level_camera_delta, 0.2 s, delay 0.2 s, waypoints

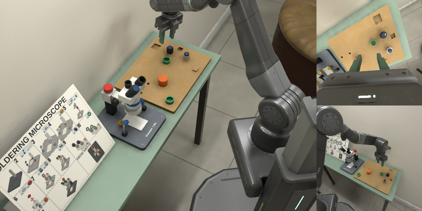R 29 1070 1264, -8 100 4, 78 4 63, 45. Base. Camera 1236, -1 77 64, 100 1 0

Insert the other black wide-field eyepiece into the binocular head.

R517555577500500499500 B499500500
